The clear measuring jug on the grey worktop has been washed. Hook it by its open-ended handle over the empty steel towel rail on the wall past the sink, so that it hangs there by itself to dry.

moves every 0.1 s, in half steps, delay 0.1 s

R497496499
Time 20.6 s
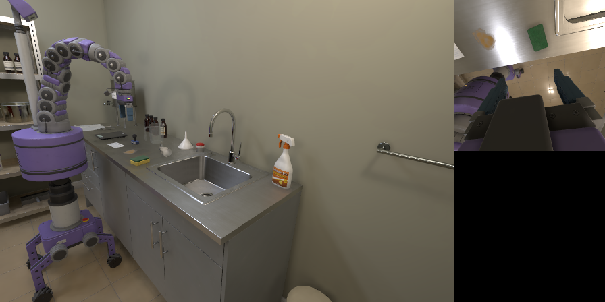C518 R359563563499600500571501430094e307472562

R497498507500504500500
R498500515500512500500
R502502532499528498500
R505504549499544498500
R507504564500556500500
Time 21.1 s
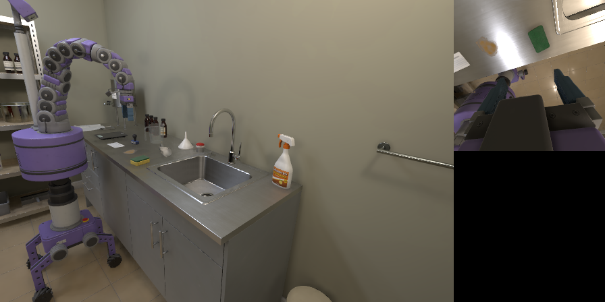C518 R360564570499600500556500417094e309471567

R510506572501564497500
R509508575501566497500
R509508575501568497500
R511508576500568500500
R509508575500568500500
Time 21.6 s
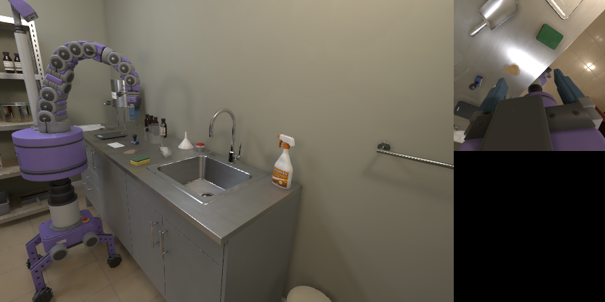C518 R363567590499600499496499400094e313472585

R509508575500566500500
R508508576501566497500
R508508576501568497500
R507508574500568500500
R508510576501568502500
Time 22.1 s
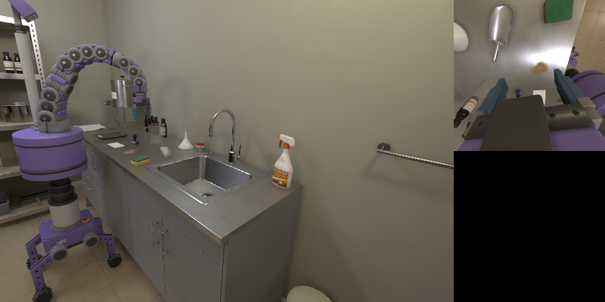C518 R366570610498600498437497422094e317476603

R508510576502568499500
R508508576502568499500
R507506574501568502500
R508508576501568502500
R508510576503568501500
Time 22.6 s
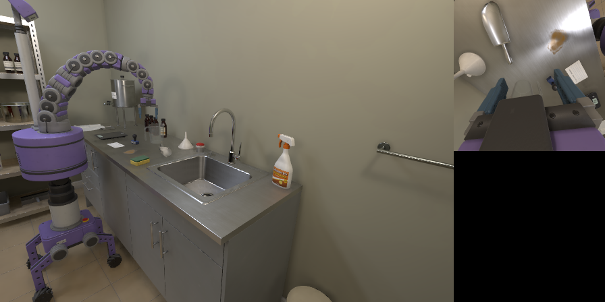C518 R369573631496600498403496476094e321482617

R507508574503568501500
R508508573502566499500
R509514577501568502500
R511516581503568501500
R511528581502566499500
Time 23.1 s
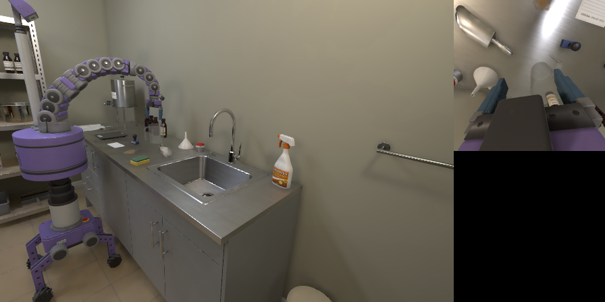C518 R372577652495600501408495538094e326491627

R511540585502564499500
R510544572503548501500
R505544549503526501500
R502532525502512499500
R499520510
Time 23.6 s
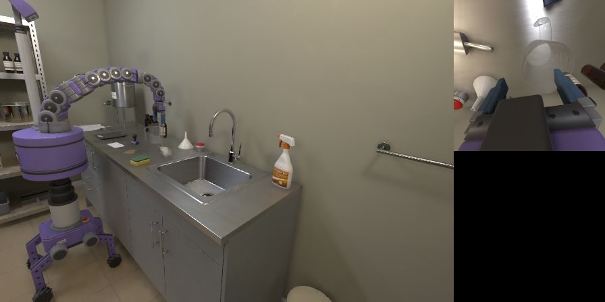C518 R374588669495600503428494569094e331503636

R499508503
hold
hold
hold
hold
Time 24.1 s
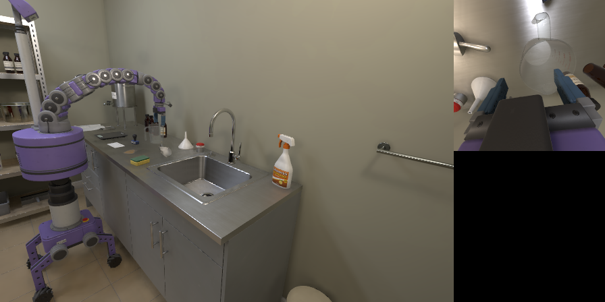C518 R374590669495600504428494569094e331504636

hold
R496494498
hold
hold
hold
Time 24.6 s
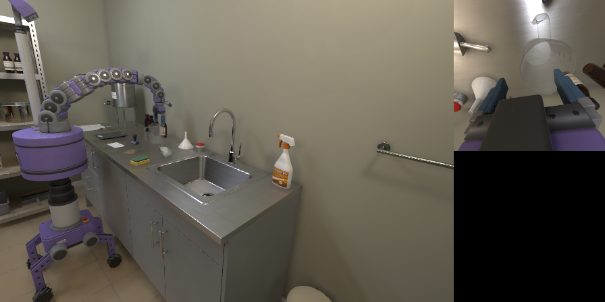C518 R374589669495600504428494569094e331503636

R500502493
R502508485
R506524480
R506540480
R504550488
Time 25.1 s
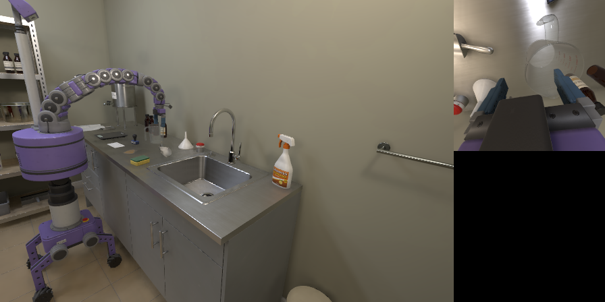C518 R375595665495600504428494569094e333506635

R500548496
R498536501501500497500
R497522499
hold
R497500499
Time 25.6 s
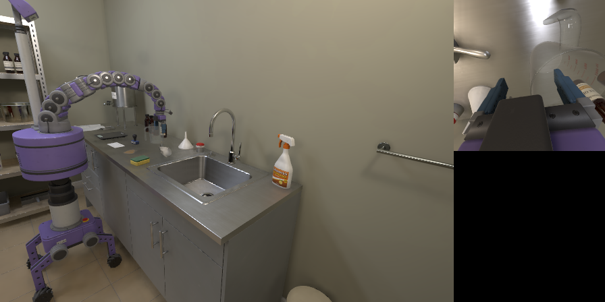C518 R376604665496600504428494569094e334511635

hold
hold
R497496499500502500460
R497496499500500500460
R497496499500500500460
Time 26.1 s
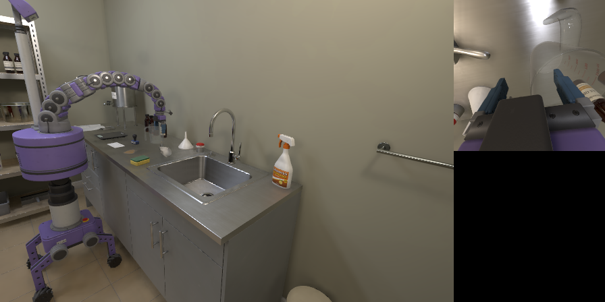C518 R376604665496600504428494569084e334511636

R497496499500500500460
R497498499500500500460
R497498499500500500460
R497496499500500500460
R496496500500500500460
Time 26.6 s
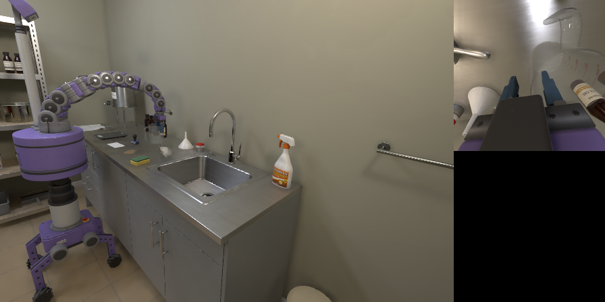C518 R376604665496600504428494569039e334511635

R496496500500500500461
R497498499
hold
hold
hold
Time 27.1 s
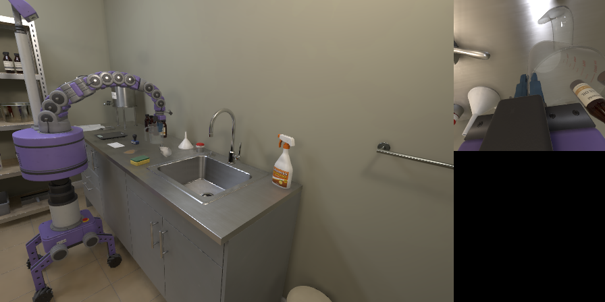C518 R376604665495600504428494569008e335511635

hold
R497494499
R497484499
R497468499
R497438499
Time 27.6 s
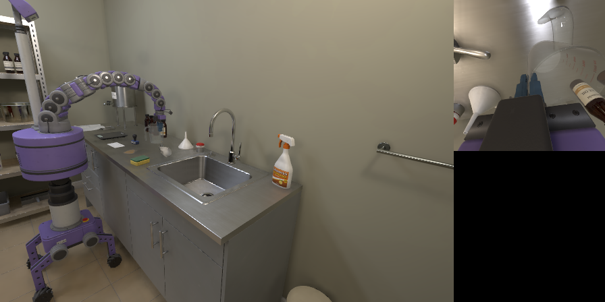C518 R376602665496600504428494569007e334509635

R496412498
R495394496500494500500e490456485
R495390489498486501500e497462481
R495388477495470503500
R493394467493454507500
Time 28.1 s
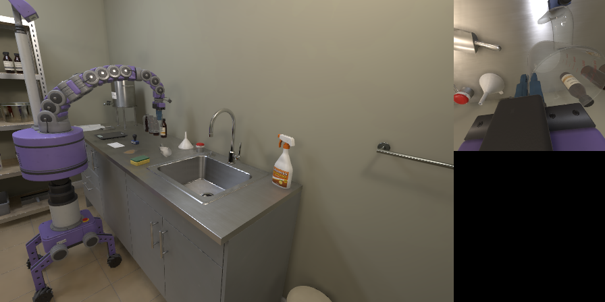C518 R375575662495600501420495560007e330496631

R494410457490442506500e510476489
R495428451489438505500e502474499
R492444453486436504500e495478508
R493450452486436504500e489480505
R496458453485436502500e483480506
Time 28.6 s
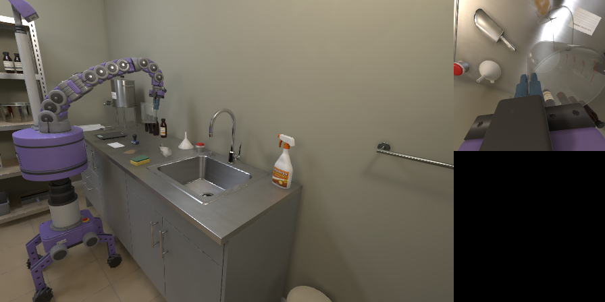C518 R374557650493599487400494508007e328488630

R496462453486434500500e474474504
R494466454485434498500e463472502
R497468454485436495500e460472500
R498468456485436495500e452466500
R498472456487436494500
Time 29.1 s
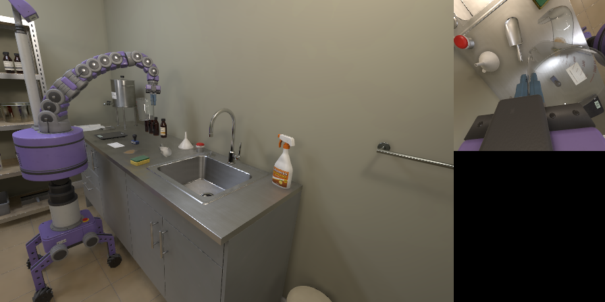C518 R374550637509596474413494450007e316478629

R496470457488436493500
R498470456487436491500
R500470460489436490500
R500470462491436489500
R499472461492436488500
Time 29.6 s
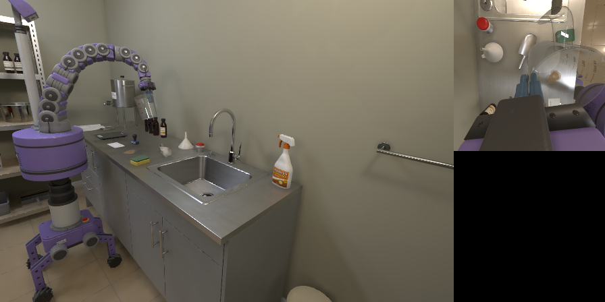C518 R374544626532592479457494410007e300468622

R498470459494438487500
R499470461496438486500
R497470462496436486500
R497470462499436487500
R495474463501436487500
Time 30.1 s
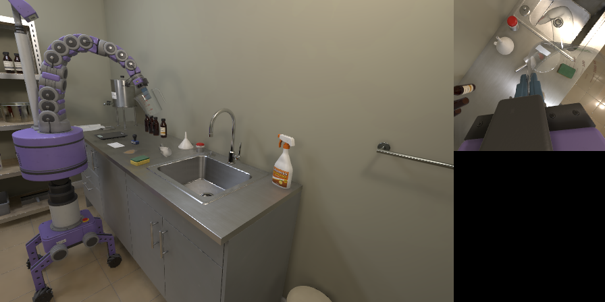C518 R374537616550586502515494401007e290460599

R495474463501438487500
R494474464502440489500
R491476468505442490500
R491478470506448491500
R493484478503464493500
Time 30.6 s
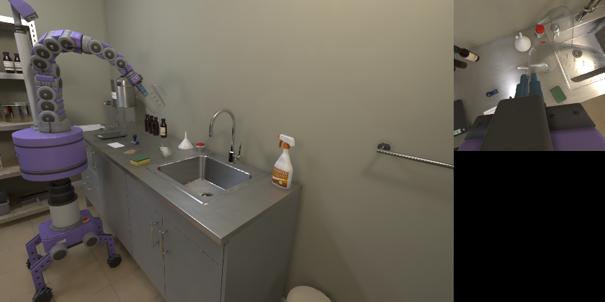C518 R373531608548580536565494424007e289465562

R494492487502478496500
R496494498501490497500
hold
R494496502499500498500
hold
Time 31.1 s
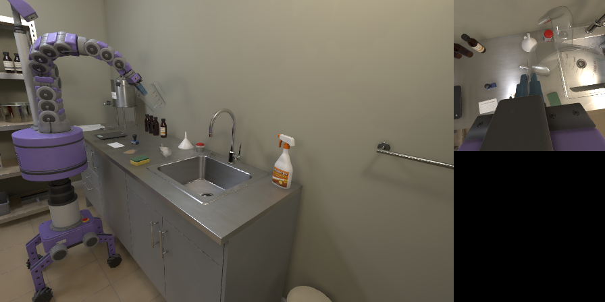C518 R373531607546579541572494431007e290468557

hold
B500498500
B500495500
B500490500
B500486500
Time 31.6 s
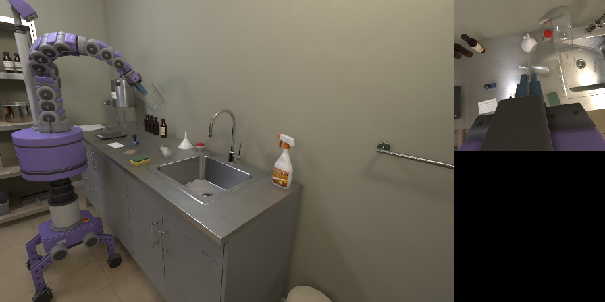C518 R373530606546579541572493431007e292468555

B500482500
B500479500
B500475500
B500472500
B500468500
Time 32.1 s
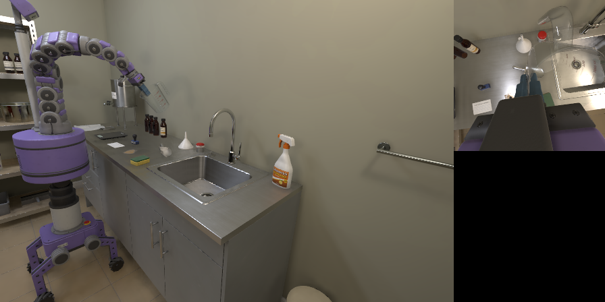C518 R382530597546579541572493431007e300469547

B500465500
B501461500
B501458501
B500455501
B500452500
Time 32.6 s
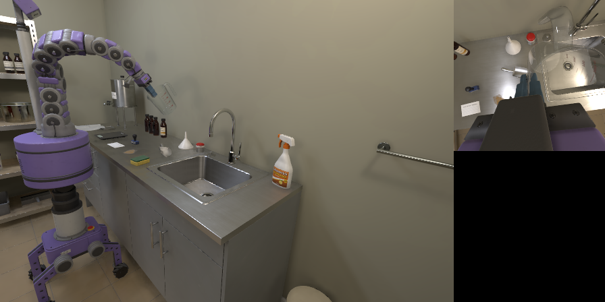C518 R398531582546579541573494431007e316469532

B500448500
B500445500
B500443500
B501440500
B501438500
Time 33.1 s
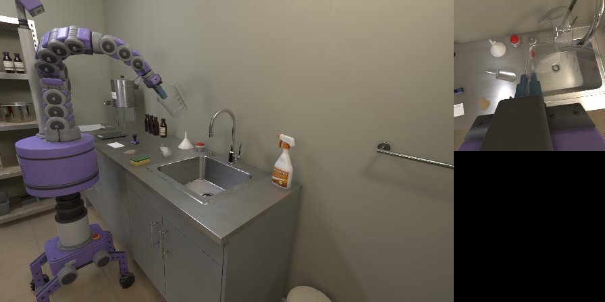C518 R419530561546579541572494431007e337468511

B500435500
B500434501
B501432501
B501430500
B500428500
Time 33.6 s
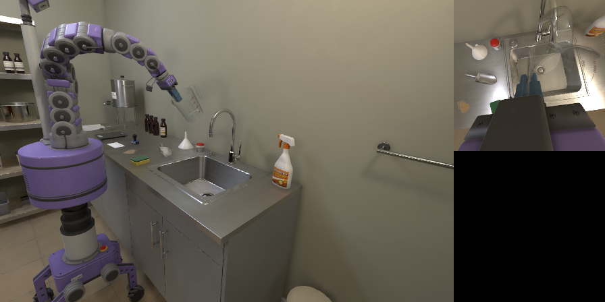C518 R445530536546579541573493432007e363468486

B500428500
B500426500
B501425500
B501424501
B500425501
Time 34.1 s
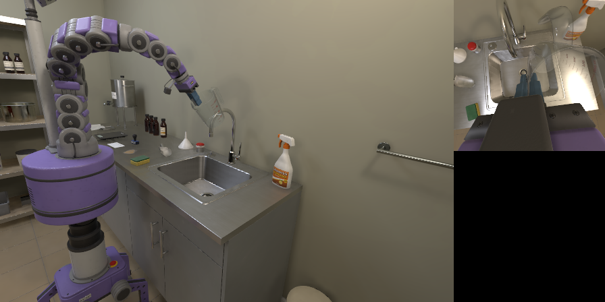C518 R474531508546579541573494432007e392468458

B500424500
B501423500
B501423500
B500424500
B500424500
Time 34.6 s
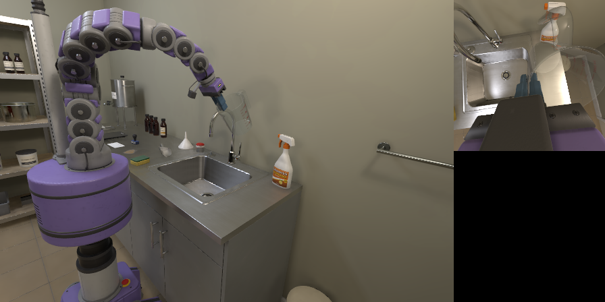C518 R504531479546579541573494432007e422468429

B500426501
B501426501
B501427500
B500427500
B500430500
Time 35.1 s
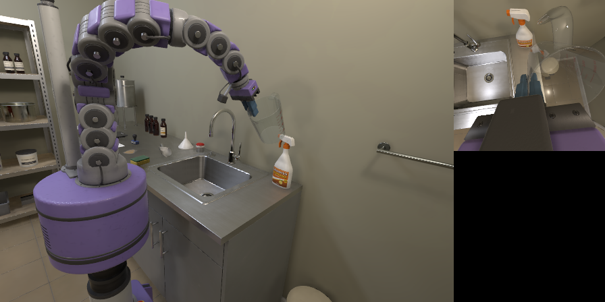C518 R533531451546579541573494432007e451468401

B501431500
B501433500
B500436501
B500437501
B500440500
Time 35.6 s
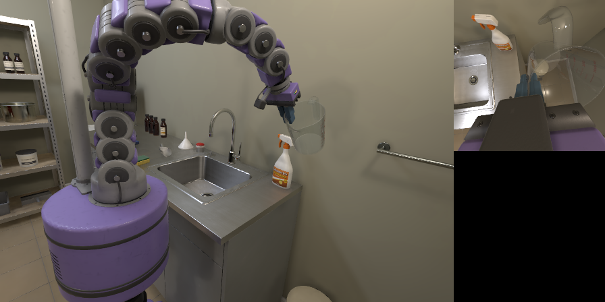C518 R559531426545579542573494432007e477468377

B500442500
B500444500
B501447500
B501450500
B500454500
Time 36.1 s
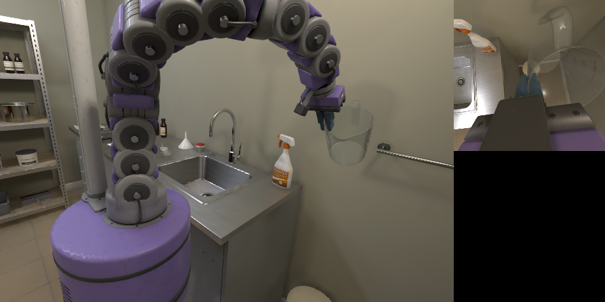C518 R581531406545579542573494432007e498468356

B500457500
B500461500
B500463500
B500467500
B501471500
